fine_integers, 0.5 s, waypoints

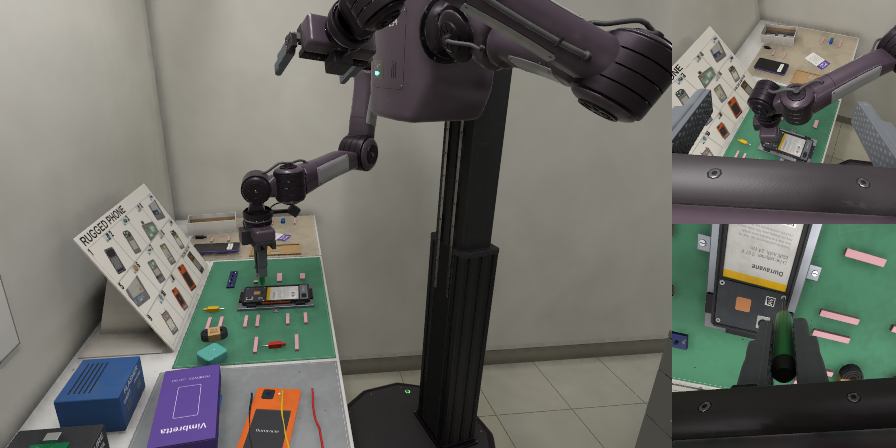R 439 -23 102, 1 -1 -100, -12 99 -1, 14. L 353 175 557, 15 -88 -45, -99 -11 -13, 110. Base. Camera 566 939 562, -30 -89 -34, -95 32 0
43853,-2272,10176,-1917,31285,-166,1395,35257,17476,55665,16144,-15685,11236,11000,0,0,0

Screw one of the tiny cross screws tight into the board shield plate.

43870,-2263,11019,-6563,30728,-28,14,35227,17419,55686,16157,-15709,11222,11000,1,-8,2
